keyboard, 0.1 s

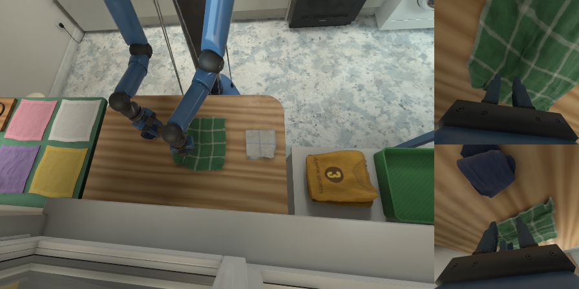R -370 808 353, 34 93 -16, 45 0 90, 40. L -235 844 257, 0 100 0, 98 0 20, 27. Base. Camera 1028, -11 94 32, 99 12 0

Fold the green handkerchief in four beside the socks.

R> a4 r1 s1 e1 l1 L> a5 f2 s1 q4
